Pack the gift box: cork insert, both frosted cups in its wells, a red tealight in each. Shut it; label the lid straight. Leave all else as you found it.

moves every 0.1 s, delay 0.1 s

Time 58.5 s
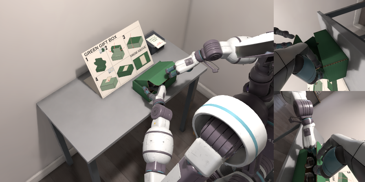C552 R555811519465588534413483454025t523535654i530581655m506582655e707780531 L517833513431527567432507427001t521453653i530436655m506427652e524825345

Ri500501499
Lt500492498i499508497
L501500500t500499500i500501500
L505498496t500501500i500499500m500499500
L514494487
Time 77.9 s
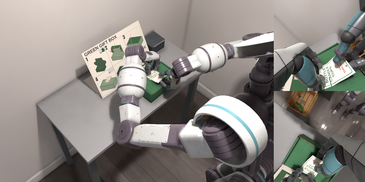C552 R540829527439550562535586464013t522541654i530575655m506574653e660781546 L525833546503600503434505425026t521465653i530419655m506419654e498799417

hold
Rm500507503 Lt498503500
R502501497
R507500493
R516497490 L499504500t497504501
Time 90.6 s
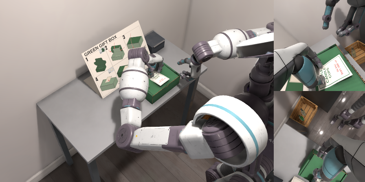C552 R570815535443559558541581458043t521526653i530590655m506590654e690762549 L530833542504600503433505426027t522466653i530419655m506419654e498801413

R536485533
R525490523
R512495512
L499508500
hold
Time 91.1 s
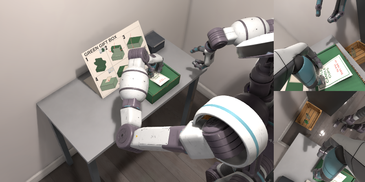C552 R586808549443559558541581458043t521526653i530590655m506590654e711746545 L530833542504600503433505426027t521466653i530419655m506419654e498801413

R499501501 Lt498503501
hold
hold
L500508500t498503501
L503508496
L507507492
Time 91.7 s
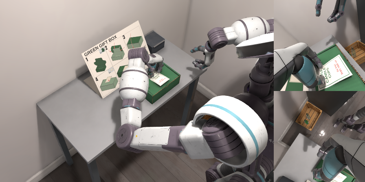C552 R586808549443559558541581458043t521526653i530590655m506590654e711746545 L530833542504600503433505426026t521465653i530419655m506419654e498801413

L510507489
L511507488t504504502
L512507488t506503502
L511507488t507503502
R500500501 L512507487t509503501
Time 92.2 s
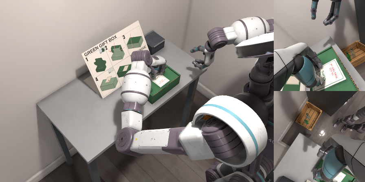C552 R586808549443559558541581458043t521526653i530590655m506590654e711746545 L534833537503600504433505426026t514465653i530419655m506419654e499803410

L512508487t511503501
L512507488500500499500t510503501
L511506488t509503501
L511506488
L511506488t505502500
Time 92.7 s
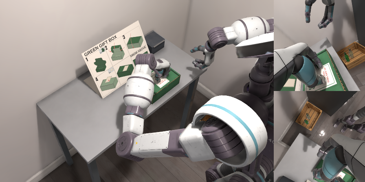C552 R586808549443559558541581458043t521526653i530590655m506590654e711746545 L540833531503600504433505426027t524466654i530419655m506419654e499806404

L511506488
L511506488t503502500
L510506489t502502500
L509506491t501502500
L506505494
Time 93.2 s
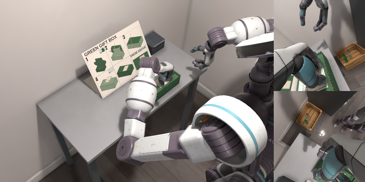C552 R586808549443559558541581458043t521526653i530590655m506590654e711746545 L544834526503600504433505426026t524466653i530419655m506419654e500808400

L503505497t500502501
hold
hold
L499486498t500506501i500496500m500496500
L495471494t500511500i500492499m500492500
L481459482t499512500i500489500m500489500
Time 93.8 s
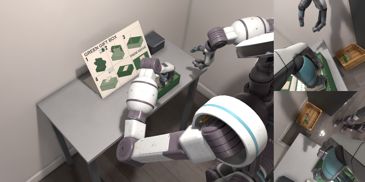C552 R586808549444559558541581457043t521526653i530590655m506590654e711746545 L545833525503600503433505426029t523467654i530418655m506418654e499808400

L467461468t499510499i500489500m500489500
L456466457
L454472455t499502500
L461481462
L472487473
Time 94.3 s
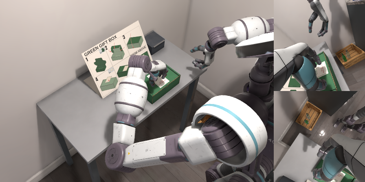C552 R586808549443559558541581458043t521526653i530590655m506590654e711746545 L529814510504600505433506426055t522480653i530405655m506405654e487800387

L486494486
hold
L500501500
hold
hold
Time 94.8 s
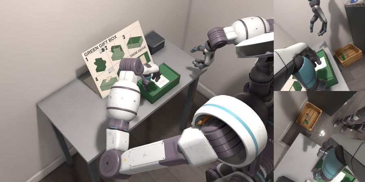C552 R586808549444559558541581458043t521526653i530590655m506590654e711746545 L521810503504600504433506426055t521480654i530405655m506404654e484797380

hold
hold
hold
hold
hold
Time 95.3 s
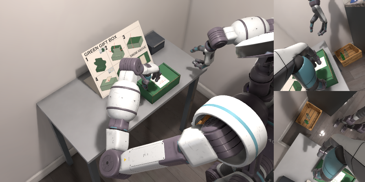C552 R586808549444559558541581458043t521526653i530590655m506590654e711746545 L521810503504600504433506426055t521480654i530405655m506404654e484797380

hold
hold
hold
hold
